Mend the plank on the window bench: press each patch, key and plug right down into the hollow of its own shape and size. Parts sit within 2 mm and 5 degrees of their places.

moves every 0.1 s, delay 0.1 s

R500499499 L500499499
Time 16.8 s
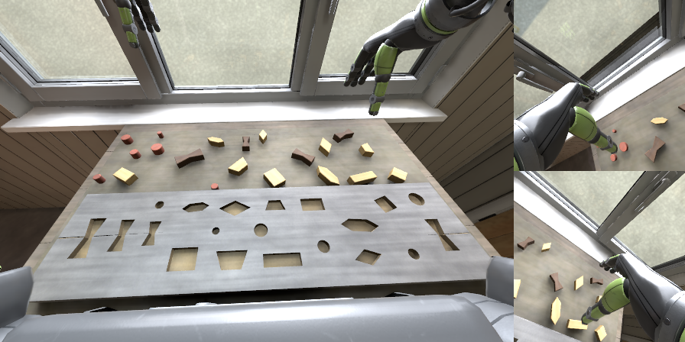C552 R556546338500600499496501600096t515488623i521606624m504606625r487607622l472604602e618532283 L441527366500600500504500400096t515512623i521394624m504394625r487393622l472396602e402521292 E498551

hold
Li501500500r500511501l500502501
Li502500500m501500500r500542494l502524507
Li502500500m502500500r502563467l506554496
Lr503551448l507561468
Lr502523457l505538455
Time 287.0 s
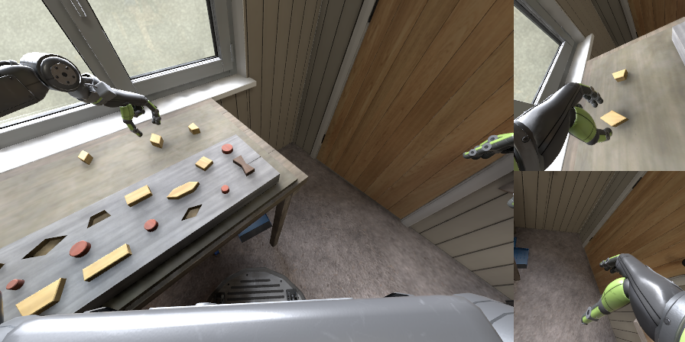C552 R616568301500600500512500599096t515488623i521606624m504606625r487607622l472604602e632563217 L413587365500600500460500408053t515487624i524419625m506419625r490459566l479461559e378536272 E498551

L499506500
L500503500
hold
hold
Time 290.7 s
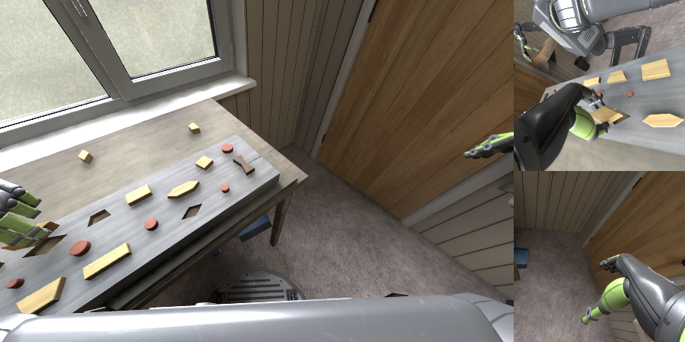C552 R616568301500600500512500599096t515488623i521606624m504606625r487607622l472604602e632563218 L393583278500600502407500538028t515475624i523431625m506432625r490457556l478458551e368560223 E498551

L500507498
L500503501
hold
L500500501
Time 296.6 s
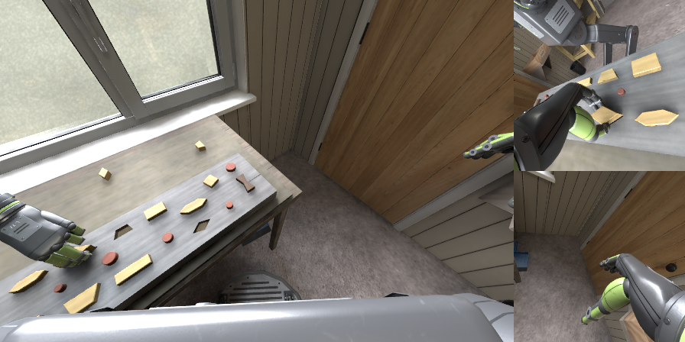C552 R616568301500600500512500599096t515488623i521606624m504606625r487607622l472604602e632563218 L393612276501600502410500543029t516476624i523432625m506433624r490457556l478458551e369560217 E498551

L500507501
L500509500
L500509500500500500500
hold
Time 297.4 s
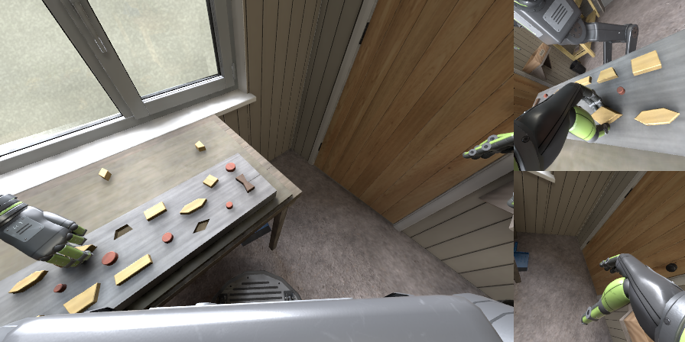C552 R616568301500600500512500599096t515488623i521606624m504606625r487607622l472604602e631563218 L393612277501600503410500543029t516477624i523433625m506434624r490457556l478458551e369560217 E498551

L500494500
L500494500
L500495500
hold
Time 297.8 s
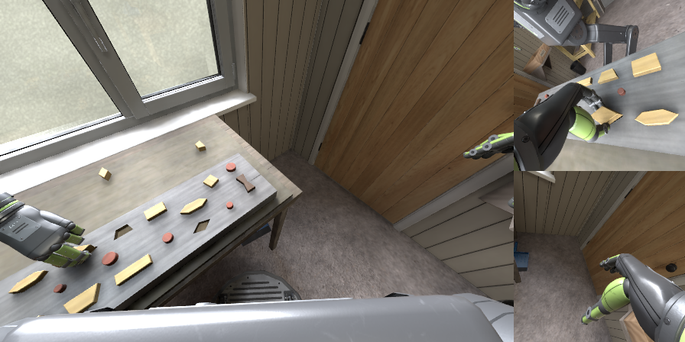C552 R616568301500600500512500599096t515488623i521606624m504606625r487607622l472604602e632563218 L393611276501600503410500543029t516477624i523433625m506433625r490457556l478458551e369560216 E498551

hold
hold
L500499501501500501500
L500498501
L501500501501500501500
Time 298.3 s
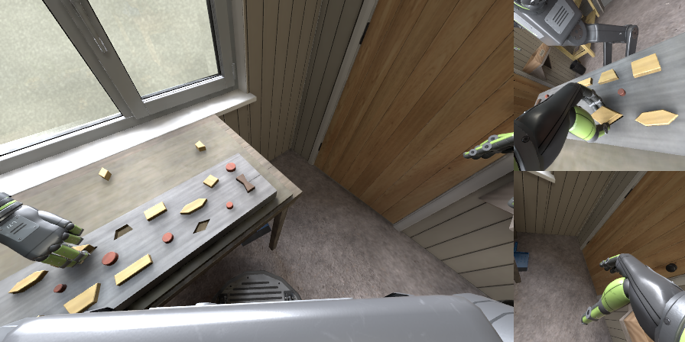C552 R616568301500600500512500599096t515488623i521606624m504606625r487607622l472604602e632563218 L393610276500600504410499543029t516477624i523433625m506433625r490457556l478458551e369560216 E498551

L501503501
L500504501
hold
L500501501500496500500
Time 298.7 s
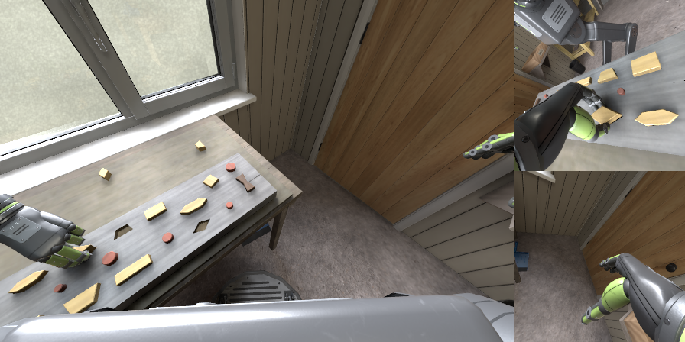C552 R616568301500600500512500599096t515488623i521606624m504606625r487607622l472604602e632563218 L393611276500600504410498543029t516477624i523433625m506433625r490457556l478458551e370560215 E498551

L500501501500494500500
L500501500500499500500
L500500500499505500500
L501499501499508500500
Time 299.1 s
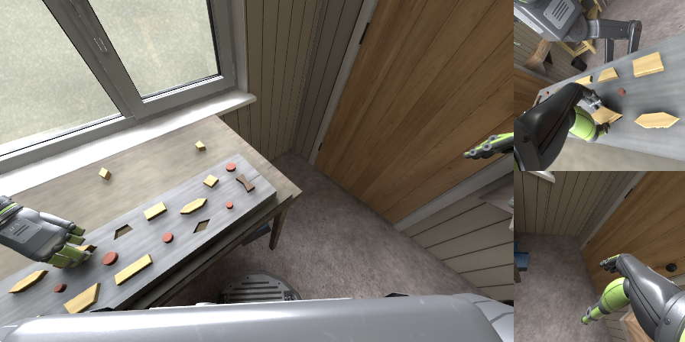C552 R616568301500600500512500599096t515488623i521606624m504606625r487607622l472604602e632563218 L393612276500600504409498540029t516477624i523433625m506433625r490457556l478458551e370561214 E498551

L501500501500508500500
L502500501500502500500
L502500502500495500500
L501500503500491499500e502506494
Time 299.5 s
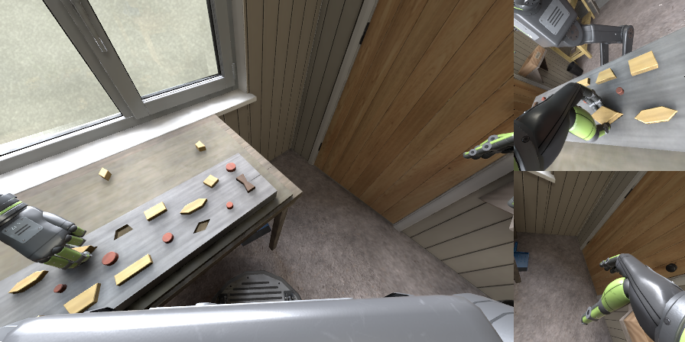C552 R616568301500600500512500599096t515488623i521606624m504606625r487607622l472604602e632563218 L393612276500600504411498546029t517477624i523433625m506434624r490457556l478458551e369560216 E498551

L500500503500492499500
L499500503500499500500
L498500501500505500500
L498499500500508500500
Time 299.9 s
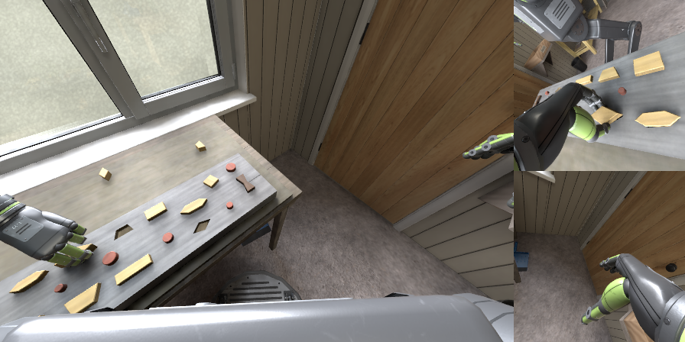C552 R616568301500600500512500599096t515488623i521606624m504606625r487607622l472604602e632563218 L393612277500600504409499541029t516477624i523432625m506433625r490457556l478458551e370561215 E498551

L498500499500508500500
L499500498500502500500m499516493
L500500498500494501500
L501500498500491501500
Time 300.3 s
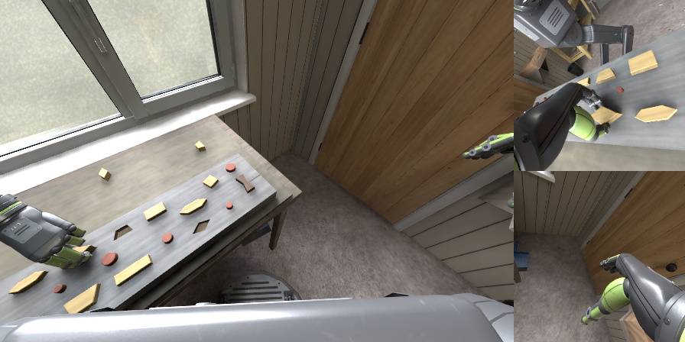C552 R616568301500600500512500599096t515488623i521606624m504606625r487607622l472604602e631563217 L393612276500600504411498546029t516477624i523432625m505433624r490457556l478458551e369561216 E498551

L502500499500492500500
L502500501500498500500
L502500503499505500500
L501500503499509500500
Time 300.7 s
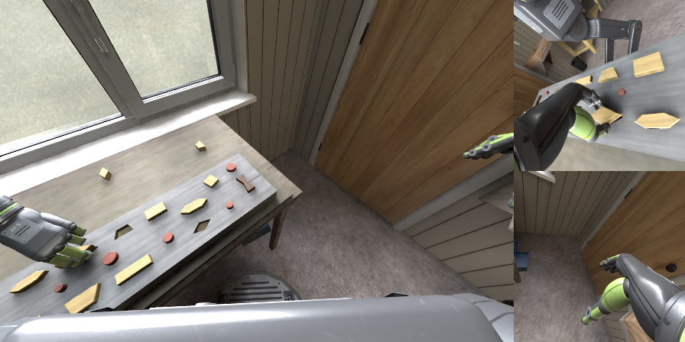C552 R616568301500600500512500599096t515488623i521606624m504606625r487607622l472604602e632563218 L393612276499600504408498540028t516477624i523433625m505434624r490457556l478458551e370561214 E498551

L500500503500508499500
L500502501500501500500
L500504500500495500500
L499506500
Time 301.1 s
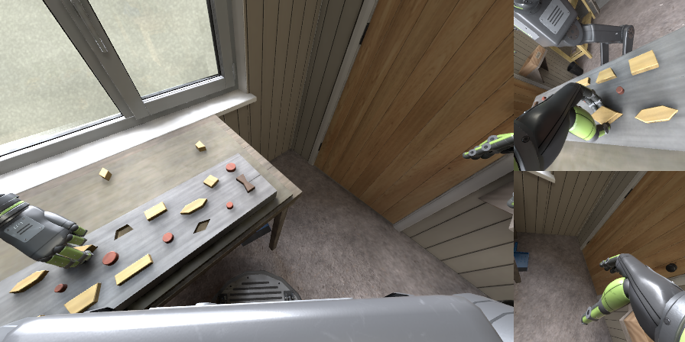C552 R616568301500600500512500599096t515488623i521606624m504606625r487607622l472604602e631563218 L393612277500600504411498546028t517477624i523433625m505434624r490457556l478458551e369560217 E498551

L499509500
L500509500500499500500
Lt502464487i499515495m500513495
L499507500
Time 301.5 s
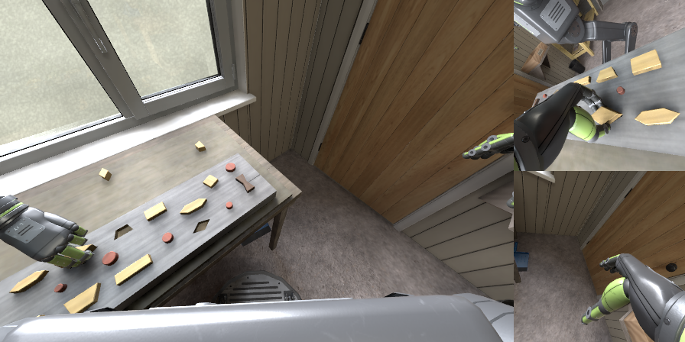C552 R616569301499600500512500599096t515488623i521606624m504606625r487607622l472604602e631563218 L393613277500600504410498543028t516478624i523434625m505435623r490457556l478458551e369560216 E498551

hold
Lt502472492i499511497m500510497
L499505500t500490498i499504499m500503499
L499503500t500501500i500499500m500499500
L499501500t500503500i500497500m500497500
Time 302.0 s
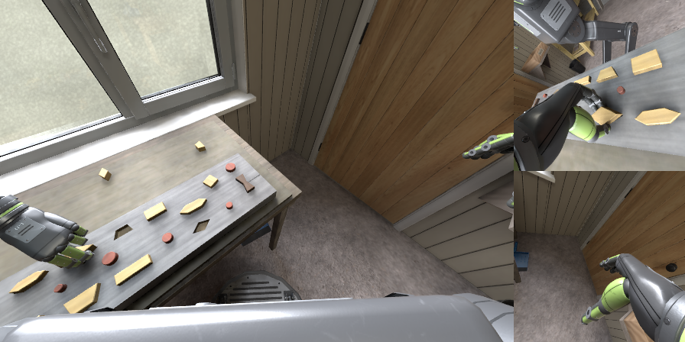C552 R616569301500600500512500599096t515488623i521606624m504606625r487607622l472604602e631563218 L393613277500600504410498543030t516479624i523433624m506434623r490457556l478458551e369560216 E498551

L499498500t500504499i500495500m500496500
L499492500t500503500
L499487501i500498500
L496487503499500501500t500500501m500497501r500501502l500501501
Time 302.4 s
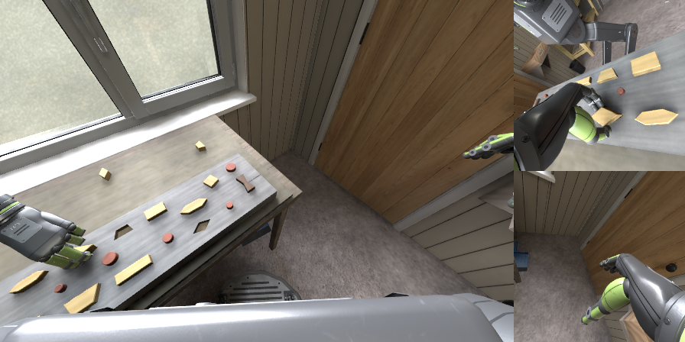C552 R616568301500600500512500599096t515488623i521606624m504606625r487607622l472604602e632563218 L393611276500600504410498543039t516483624i523428624m506430623r490457556l478458551e370560216 E498551

L492490504498500502500t499498500i500499501r500502506l501502505
L487495507498500504500i500498501m501497501r500501505l500502504
L484499508498500505500r500501503l501501506
L490505505498500503500r500502503
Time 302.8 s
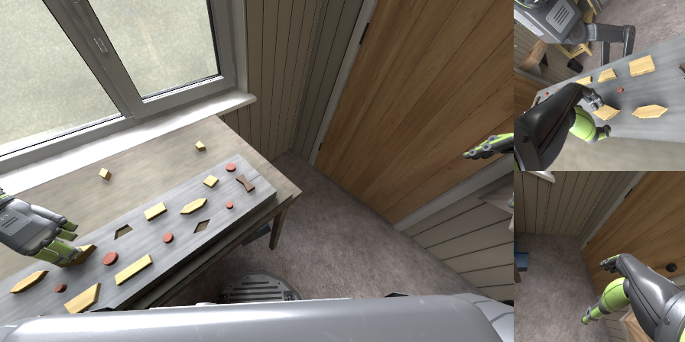C552 R616568301500600500512500599096t515488623i521606624m504606625r487607622l472604602e632563218 L388607278496600502410495543040t515481624i523426625m506427625r490459561l478460555e369559218 E498551

L497510501r500502503l501500504e500503502
L499514500r500500502l500500502
L498518501i501498501r500500502
L497522501i501496502r500499501
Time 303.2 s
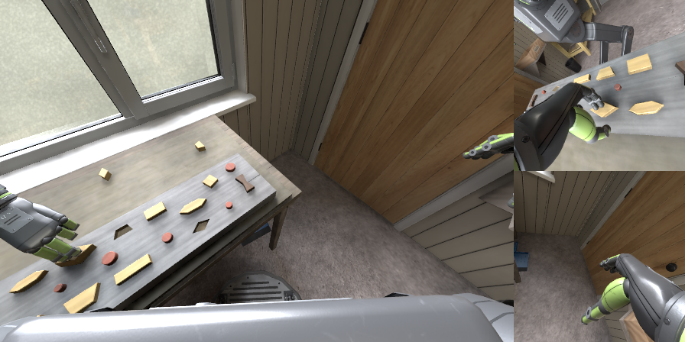C552 R616569301499600500512500599096t515488623i521606624m504606625r487607622l472604602e631563218 L387609279495600500410496543038t515481624i523431623m507427625r490460564l479461559e367559220 E498551

L497521501i501496502r500499501
L497517501m500499502
L496517501i500493502m499497502
hold
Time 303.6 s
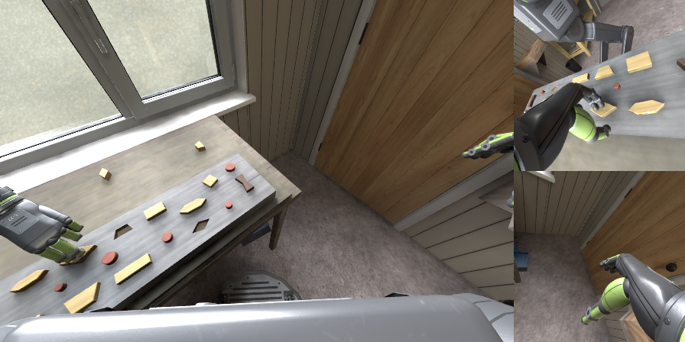C552 R615569301499600500512500599096t515488623i521606624m504606625r487607622l472604602e631563219 L387611279496600500410497544036t515481624i524430624m507429624r490460565l478461559e367559221 E498551

Li501491503m499496503
L496514501i501490503m500495503
L497499501
L498485500i501489503m500495503
L506483497500500499500i500496500m500498501
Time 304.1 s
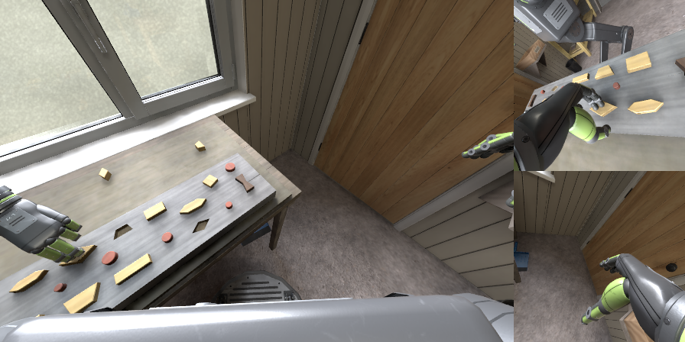C552 R615568301500600500512500599096t515488623i521606624m504606625r487607622l472604602e631562219 L386610279496600500410496543041t515481624i524425626m506425626r490459565l478461559e368559221 E498551

L515489494499500495500i500504499m500502499r500500501
L518496493499500494500i500506498
L516499494499500494500
L511500496498500495500
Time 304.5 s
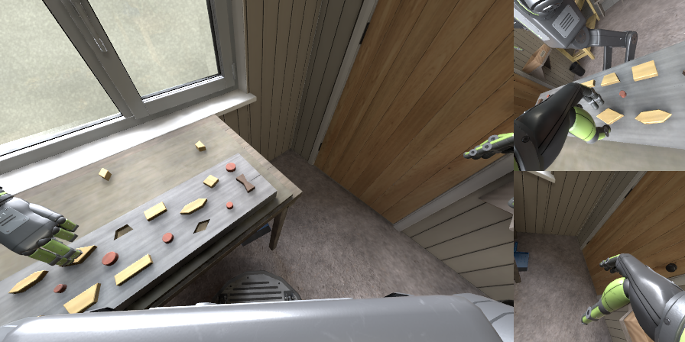C552 R616568301500600500512500599096t515488623i521606624m504606625r487607622l472604602e632563218 L392605276501600499410501543041t515481624i524424626m506425626r490460566l478461559e369559218 E498551

L507500499499500496500
L504500500
hold
hold
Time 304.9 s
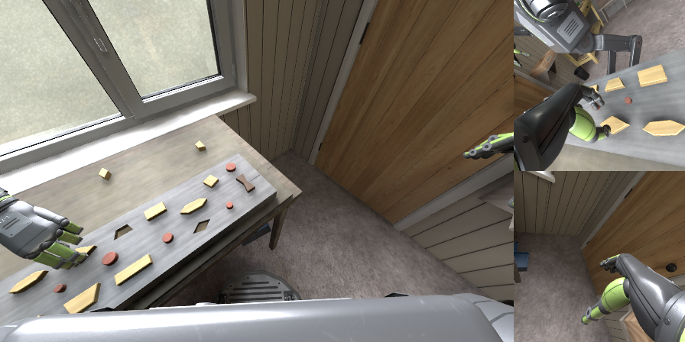C552 R616568301500600500512500599096t515488623i521606624m504606625r487607622l472604602e632563218 L396605275507600498410507543040t515481624i524426625m506426626r490460566l478461559e369559217 E498551

hold
L506502503
L513504505499500500500
L516504506
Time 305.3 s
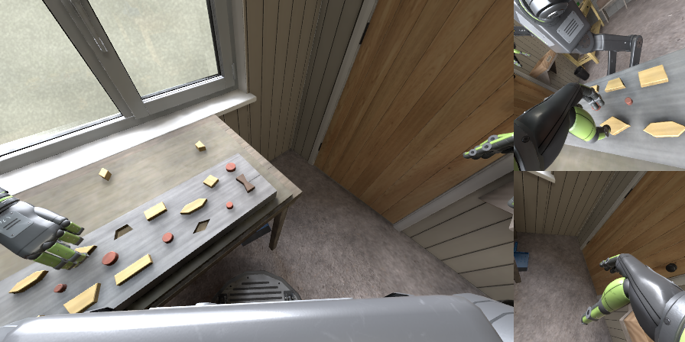C552 R616568301500600500512500599096t515488623i521606624m504606625r487607622l472604602e632563218 L397606275507600498410507543040t515481624i524426625m506426626r490460566l478461559e369559218 E498551

L515504505
L509505503
L502506502
L498507502e500503499
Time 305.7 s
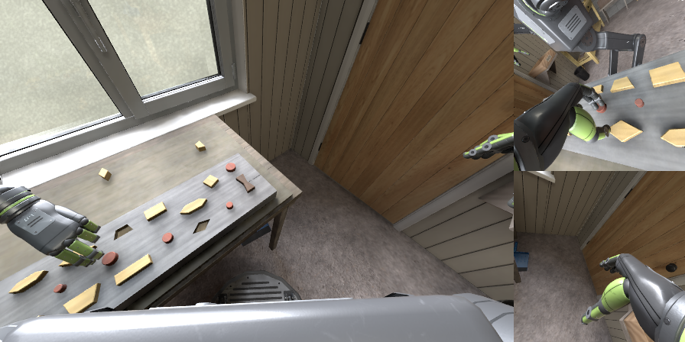C552 R616568301500600500512500599096t515488623i521606624m504606625r487607622l472604602e631563218 L403608277507600497410507543040t515481624i524426625m506426626r490460566l478461559e368558220 E498551

L498507501
L499506501
L500506501
L499508501t500500501
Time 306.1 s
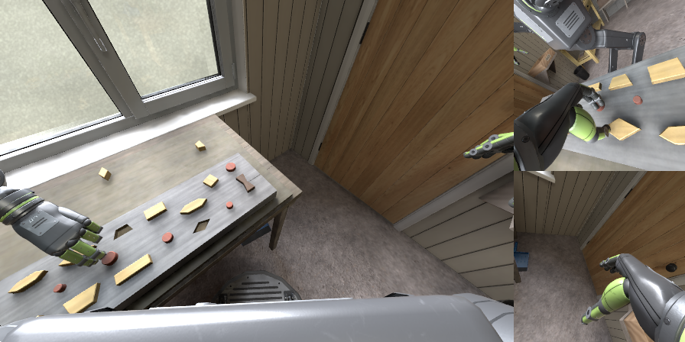C552 R616568301500600500512500599096t515488623i521606624m504606625r487607622l472604602e631563218 L402610277506600497410507543040t515481624i524426625m506426626r490460566l478461559e368559220 E498551

hold
L499509500t499500501
hold
hold
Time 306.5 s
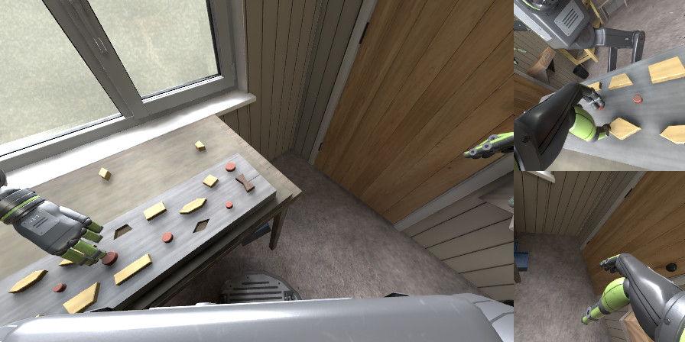C552 R616568301499600500512500599096t515488623i521606624m504606625r487607622l472604602e631563218 L402610278505600498410505543039t516480624i524426625m506426626r490460566l478461559e368559221 E498551

L499495500t498501501
L497483499
L491484498
L485493496499500498500t500500499
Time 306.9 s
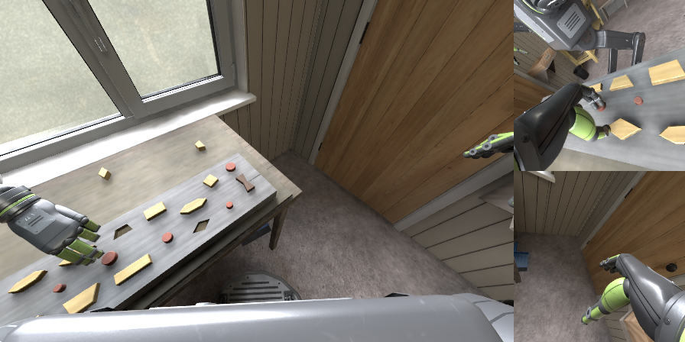C552 R616568301500600500512500599096t515488623i521606624m504606625r487607622l472604602e632562218 L402607277506600497410506543040t514481625i524426625m506426626r490460566l478461559e368558220 E498551

L485499496
L489500498498500499500
hold
L499499501
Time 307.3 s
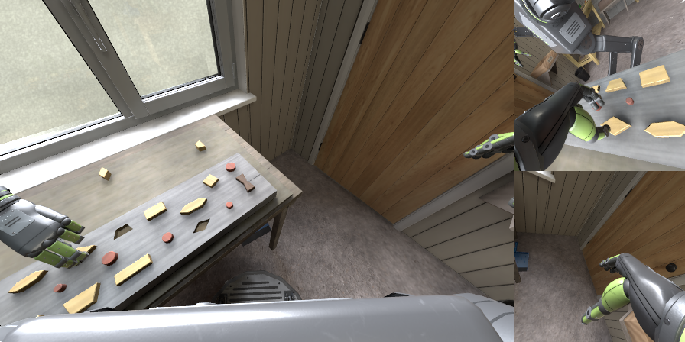C552 R616568301500600500512500599096t515488623i521606624m504606625r487607622l472604602e632563218 L396605275508600496410509543040t514481624i524426625m506426626r490460566l478461559e369559219 E498551

hold
hold
L505503499501500501500
L510505497
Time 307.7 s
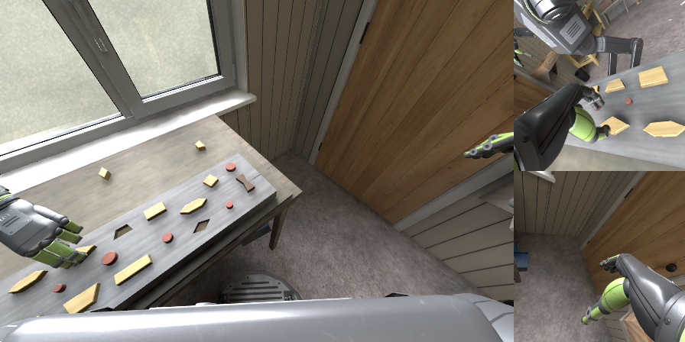C552 R616568301500600500512500599096t515488623i521606624m504606625r487607622l472604602e632563218 L396605275508600495410509543040t514481624i524426625m506426626r490460566l478461559e369559219 E498551

L512506496501500501500
L512506497e502506496
L507505499501500500500e501504496
L502505501e500500497
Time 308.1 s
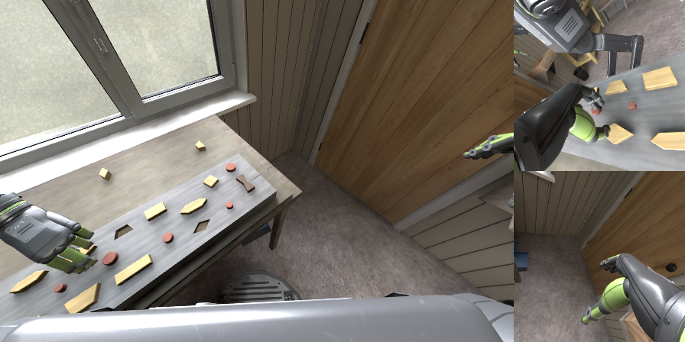C552 R616568301500600500512500599096t515488623i521606624m504606625r487607622l472604602e631563218 L401608273507600497410507543040t514481624i524426625m506426626r490460566l478461559e369561217 E498551

L499507500e500500500
L498506501e500499501
L499505502e500500501
L499507501t501500501
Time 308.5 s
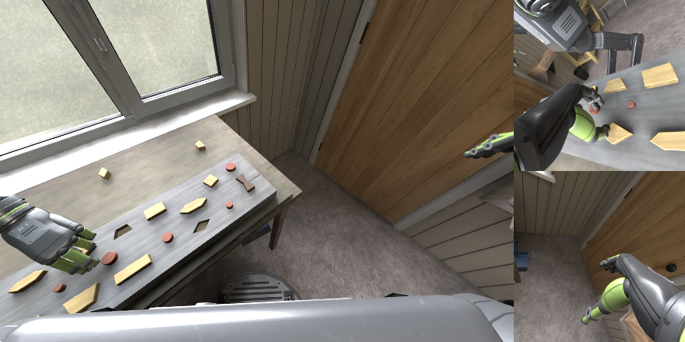C552 R616568301500600500512500599096t515488623i521606624m504606625r487607622l472604602e632563218 L401610273507600498410507543039t515480624i524426625m506426626r490460566l478461559e369560216 E498551

L499508501
L499509501t500501501
hold
Lt499502501
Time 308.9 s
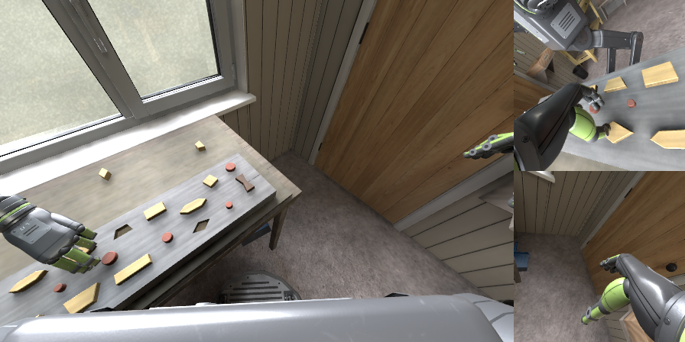C552 R616568301499600500512500599096t515488623i521606624m504606625r487607622l472604602e631563218 L400610274505600499410505543038t516479624i524426625m506426626r490460566l478461559e369560217 E498551

Lt499503501
hold
L499507500
L498495500t498504502
L497484500
L494484502498500498500t499501500
L490492504498500498500t501498499
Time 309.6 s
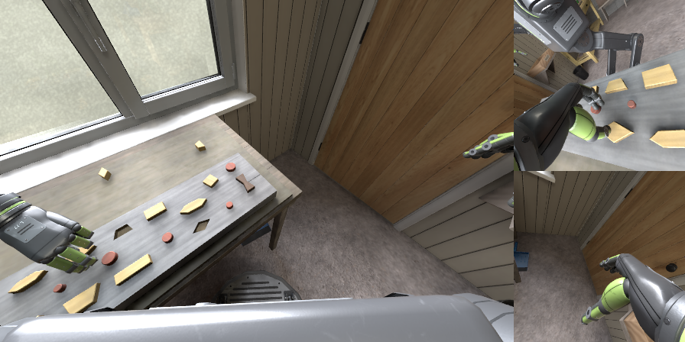C552 R616568301500600500512500599096t515488623i521606624m504606625r487607622l472604602e632562218 L400607274506600498410506543042t514482625i524426625m506426626r490460566l478461559e369560216 E498551

L489498505t501498499
L491500505
L495500503499500500500
hold
